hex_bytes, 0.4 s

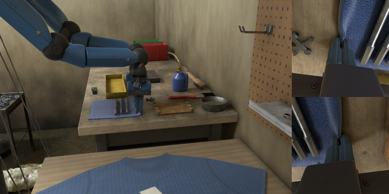R -43 435 1070, -6 100 -1, 99 6 10, 4. L -57 434 1208, -5 100 -1, -99 -5 -10, 4. Base. Camera 450, -1 33 94, 100 3 0

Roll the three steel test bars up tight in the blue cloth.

7FB7EE7FC800800800FFF7FB8148047F97F97F5F1D800800800
